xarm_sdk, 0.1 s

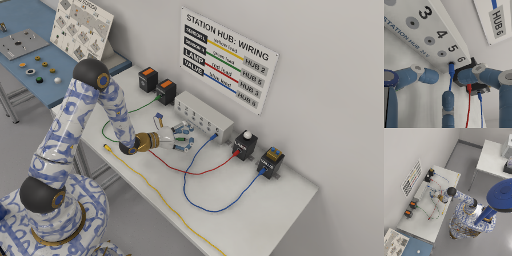R 607 -47 69, 92 -35 -19, -23 -84 49, 30, tips 0 -23 133, 20 12 133, -20 12 133. Base. Camera -17 -563 970, 53 43 -73, 68 -73 6
arm.set_servo_cartesian([607.1, -47.5, 69.2, 111.2, -58.6, 50.5])
arm.set_gripper_position(178)
arm.move_thumb(0.0, -22.7, 132.7)
arm.move_index(19.8, 11.8, 132.6)
arm.move_middle(-19.7, 11.6, 132.6)
base.move(0.0, 0.0, 0.0)

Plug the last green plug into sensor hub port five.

arm.set_servo_cartesian([600.1, -29.5, 67.0, 118.8, -56.9, 36.8])
arm.set_gripper_position(177)
arm.move_thumb(0.0, -22.3, 132.6)
arm.move_index(19.8, 11.8, 132.5)
arm.move_middle(-19.7, 11.7, 132.5)
